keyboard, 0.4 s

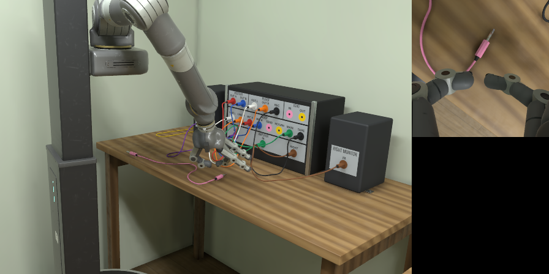R 47 532 1538, 19 90 38, 98 -13 -17, 13, tips 0 -21 156, 30 122 160, 0 15 156, -30 121 160. Camera 599, 1 27 96, 100 -3 0

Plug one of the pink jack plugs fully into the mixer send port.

> d21 r6 s3 i4 e2 z8 thumb 0 -10 5 index 0 5 -4 middle 0 17 8 ring 0 5 -4
